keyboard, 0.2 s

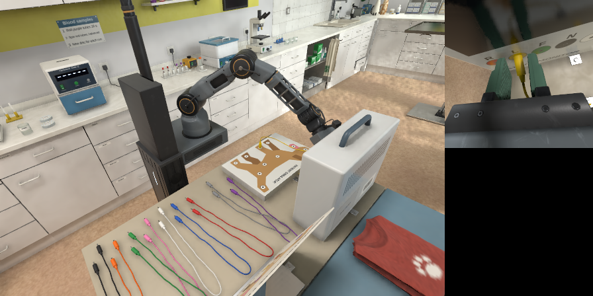R 404 583 721, 44 61 -66, -83 0 -56, 27. Base. Camera 699, -5 58 81, 100 8 0

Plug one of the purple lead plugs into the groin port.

> a7 r23 w10
